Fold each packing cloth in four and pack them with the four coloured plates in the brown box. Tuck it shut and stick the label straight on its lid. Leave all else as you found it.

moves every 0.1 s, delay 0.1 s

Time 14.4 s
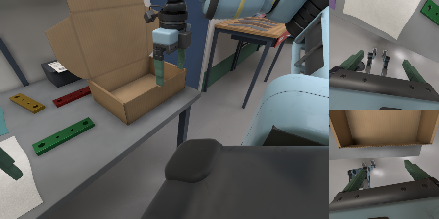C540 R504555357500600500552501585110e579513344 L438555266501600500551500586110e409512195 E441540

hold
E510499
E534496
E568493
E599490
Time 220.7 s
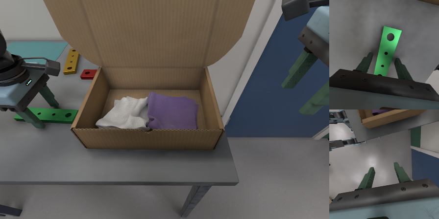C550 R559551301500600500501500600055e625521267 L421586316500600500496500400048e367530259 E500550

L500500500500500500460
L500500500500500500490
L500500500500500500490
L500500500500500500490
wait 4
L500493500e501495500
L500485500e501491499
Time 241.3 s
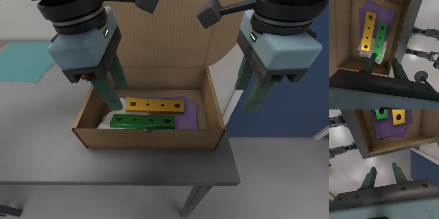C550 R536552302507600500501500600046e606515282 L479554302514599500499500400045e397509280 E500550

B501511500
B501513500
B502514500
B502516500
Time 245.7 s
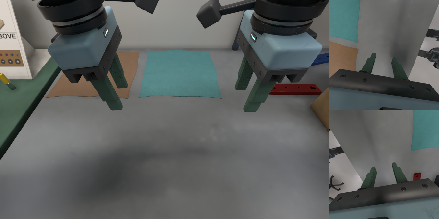C550 R536552302507600500501500600046e607515281 L479554302514599500499500400045e399509280 E500550

B503521500
B502520500
B502518499
B502516499
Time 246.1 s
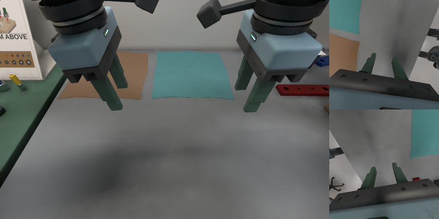C550 R536552302507600500501500600046e606515282 L479554302514599500499500400045e398509280 E500550

B502513500
B501511500
B501509500
B501507500
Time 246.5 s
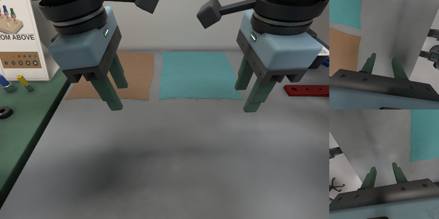C550 R536552302507600500501500600046e606515282 L479554302514599500499500400045e398509280 E500550

B501505500
B500503500
hold
hold
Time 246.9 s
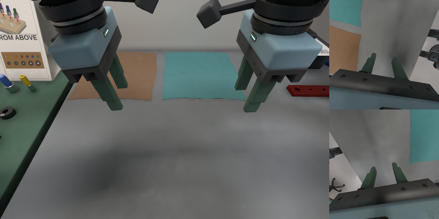C550 R536552302507600500501500600046e605515282 L479554302514599500499500400045e397509280 E500550

hold
hold
hold
hold
R501501507 L503501506
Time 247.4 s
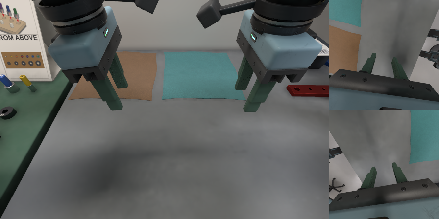C550 R536552302507600500501500600046e605515282 L479554302514599500499500400045e397509280 E500550

R502503515 L507503514500500499500
R505506528 L513506526500500498500
R507509539e494501504 L517508536500500498500
R509511544e495497502 L520510542500500497500
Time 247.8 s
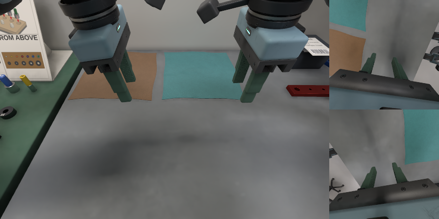C550 R538554311507600499501501600046e605516283 L483556311516599500499500400045e401510283 E500550

R510511545e492501505 L520511543500500497500
R511513545e491506507 L520512544500500497500
R511515544501500500500 L519514544501500497500
R512515544 L518515543e531511511
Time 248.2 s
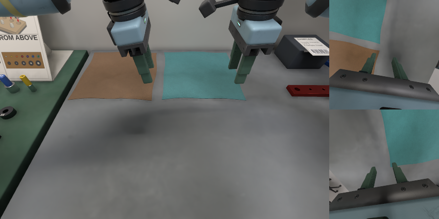C550 R542559330507600499501501600046e601517285 L491561329520598499499499400045e412515290 E500550

R513517544 L517516543e537512511
R515518543501499501500 L517518543e542513510
R515519541 L516520542500500499500e544515507
R513517535 L514517536
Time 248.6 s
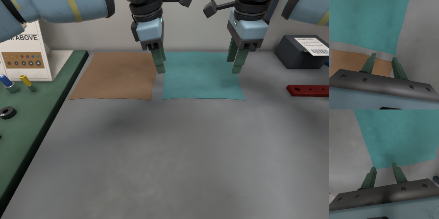C550 R548567348506600499500501600046e595522290 L499568348521598499499499400045e428521295 E500550

R511516528 L511515530501499499500
R510513524 L509513526
R508511520 L507511521
R506508514 L506508515
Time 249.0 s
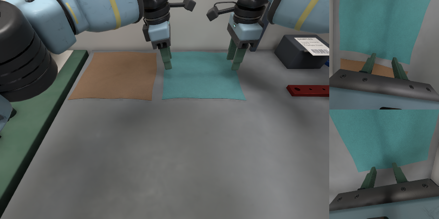C550 R552573360505600499500501600046e588526293 L503575360522597499500499400045e447527296 E500550

R503504507501500500500 L503504508
hold
hold
hold
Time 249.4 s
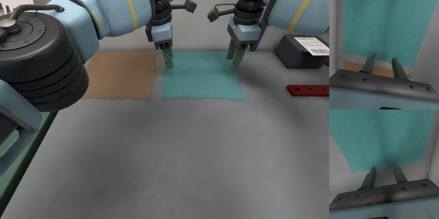C550 R553575363505600500500500600046e585528294 L504577363522597500500500400045e459530294 E500550

R501507502 L501505502
R501512503 L501507502
R501510502
R500503501
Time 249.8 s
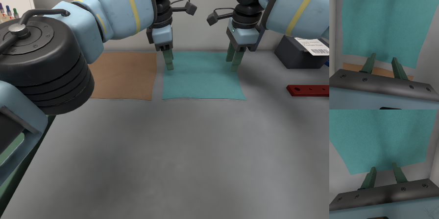C550 R553578364505600500500500600046e584529294 L504578364522598500500500400045e461531293 E500550

hold
hold
R501504500 L500505502500500497500
R501509501 L499511503500501495500
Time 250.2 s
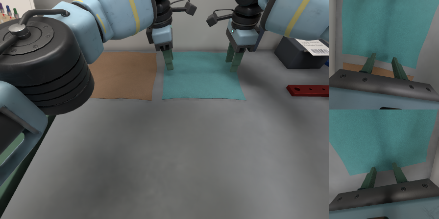C550 R554578364505600500500500600046e584530295 L504578364523597500500500400045e461531293 E500550

R500511501500501500500 L499513502500500495500
R500511501 L501512501500500496500
R500511500 L501512500
R500510499 L501512500
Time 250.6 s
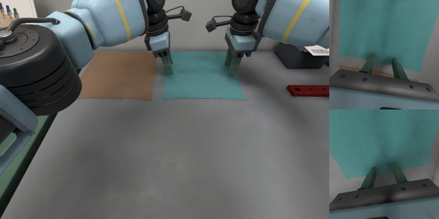C550 R554584364505600500501500600046e585532295 L504585364529596500499500400045e454535295 E500550

R500506500 L501507500
hold
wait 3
L500502500
hold
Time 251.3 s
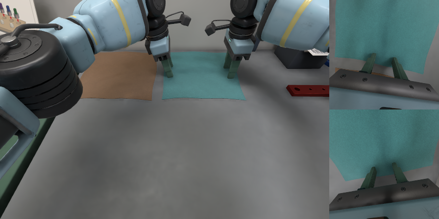C550 R554585364505600500501500600046e585533295 L504586364529596500499500400045e454536296 E500550

hold
L500503501
R500501500500500500490 L500503501500500500490
R500501500500500500490 L500502500500500500490
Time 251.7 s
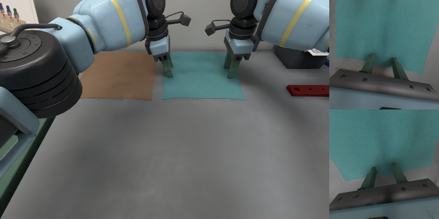C550 R554585364505600500501500600046e585533295 L504586365529596500499500400043e454536296 E500550

R500501500500500500490
R500501501
R500501501501500500503e500497501
Re501497500
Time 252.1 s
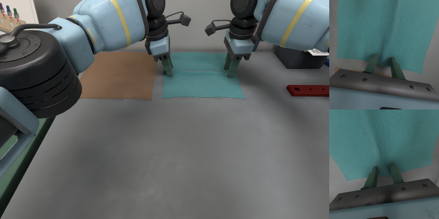C550 R554585364505600500501500600035e585533295 L504586364529596500500500400035e453536296 E500550

L500502501500500500503
hold
R500501500500500500490 L500503501500500500490
R500501500500500500490
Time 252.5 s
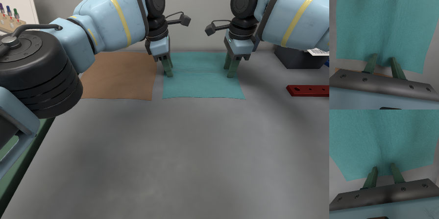C550 R554585364505600500501499600038e585532295 L504586365529596500500500400038e454536296 E500550

hold
hold
R501501501500500499490 L500502500500500500490
R501501501500500499490 L500502500500500500490
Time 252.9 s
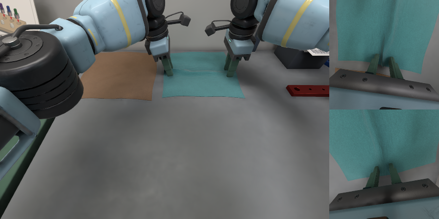C550 R554585364505600500501500600028e585532295 L504586365530596500500500400029e454536296 E500550

R500501501500500500490 L500502501500500500503
R500501500500500500504
hold
hold
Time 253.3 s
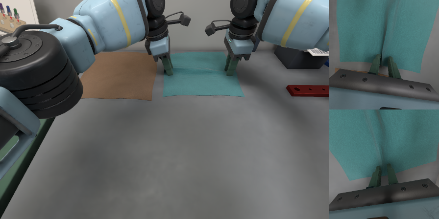C550 R554585364505600500501500600020e585532295 L504586365530596500499500400022e454536296 E500550

R500501501500500500490 L500502501500500500490
R500501501500500500490 L500502501500500500490
L500502500500500500490
hold
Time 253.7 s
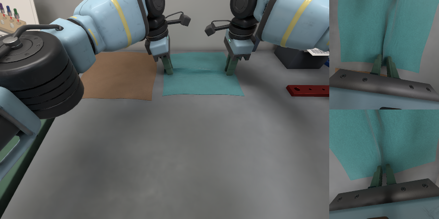C550 R554585364506600500501500600012e585532295 L504586365530596500499500400012e454536296 E500550

hold
hold
R500501500500500500494 L500502501500500500494
R500501500500500500494 L500502501500500500494
